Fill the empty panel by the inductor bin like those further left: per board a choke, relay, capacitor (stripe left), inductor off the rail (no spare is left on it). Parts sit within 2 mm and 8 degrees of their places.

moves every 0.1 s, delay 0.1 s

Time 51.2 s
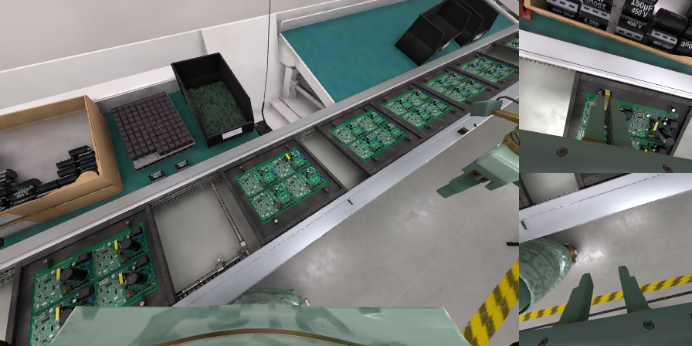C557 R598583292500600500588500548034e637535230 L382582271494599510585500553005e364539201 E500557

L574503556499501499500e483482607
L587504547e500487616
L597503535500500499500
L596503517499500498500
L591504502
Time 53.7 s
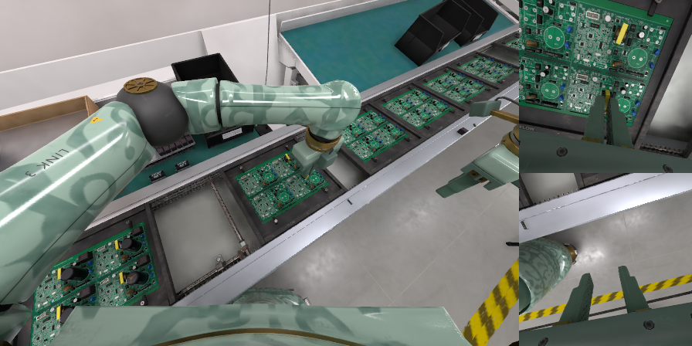C557 R598583293500600500588500548034e637535231 L531603313500600499586500551005e459542302 E500557

hold
L500503500
L500506500
L499507500
L499506500
L500504500
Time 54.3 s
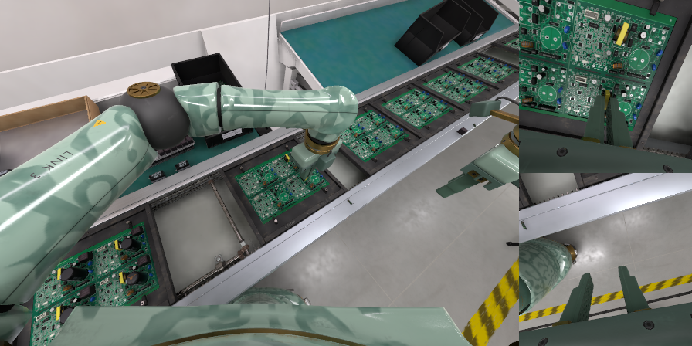C557 R598583293500600500588500548034e637535231 L531606313500600499586500551005e459544301 E500557

hold
hold
L500502499
hold
L499502499
hold
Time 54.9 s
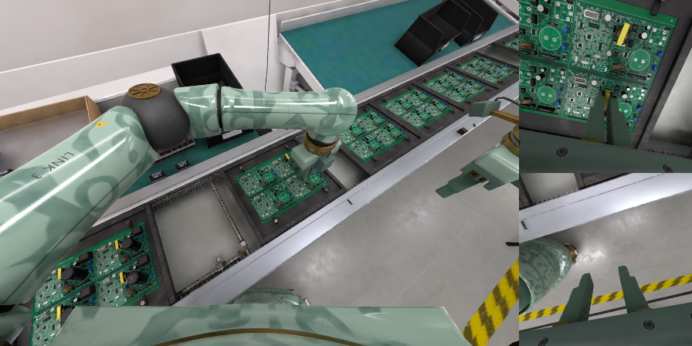C557 R598583293500600500588500548034e637535231 L531606313500600499586500551005e459544302 E500557

L499503500
L500503500
L501504500
hold
hold
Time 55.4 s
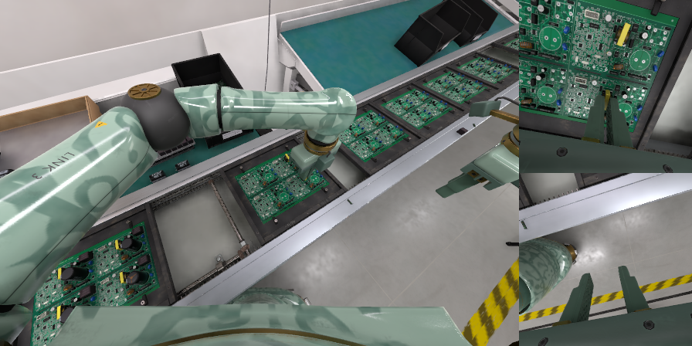C557 R598583293500600500588500548034e637535231 L531606313500600499586500551005e460544302 E500557

L500502499
L500500499
L500500500
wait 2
L501501499
hold
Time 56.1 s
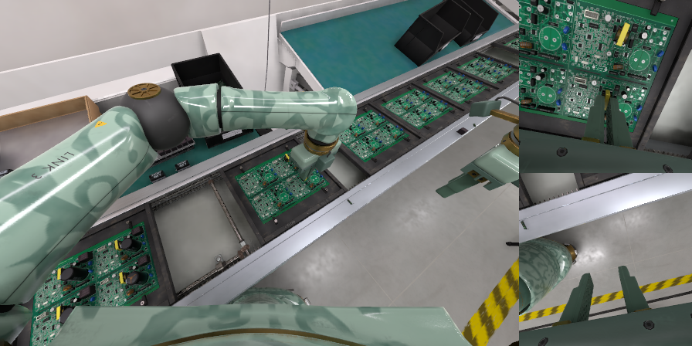C557 R598583293500600500588500548034e637535231 L531606313500600499586500551005e460544301 E500557

L501500498
L500499498
L499499499
L499499500500500500500
hold
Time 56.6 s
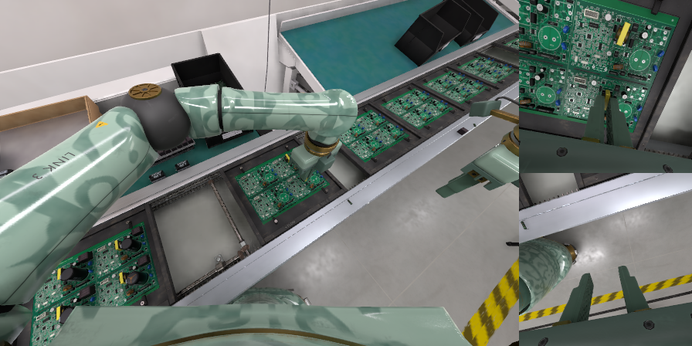C557 R598583293500600500588500548034e636535231 L531606313500600499586500551005e459544301 E500557

L501500501
hold
hold
L500499499
L500500499
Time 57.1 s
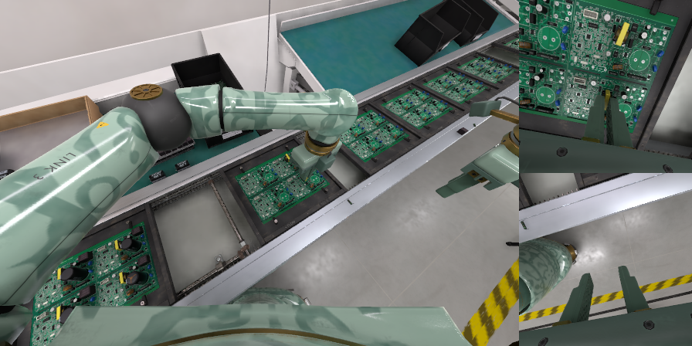C557 R598583293500600500588500548034e637535231 L532606313500600499586500551005e460544301 E500557

L499501499
hold
L499500500
L500500500
hold
hold
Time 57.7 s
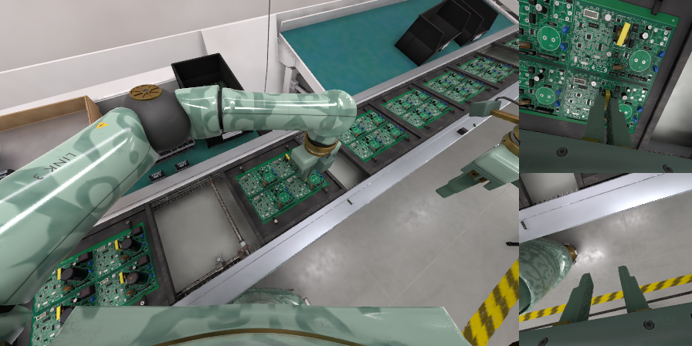C557 R598583293500600500588500548034e636535231 L531607313500600499586500551005e460544301 E500557

hold
L499501499500500500510
L499501499500500500507
L500500500
hold
L500499499500500500497
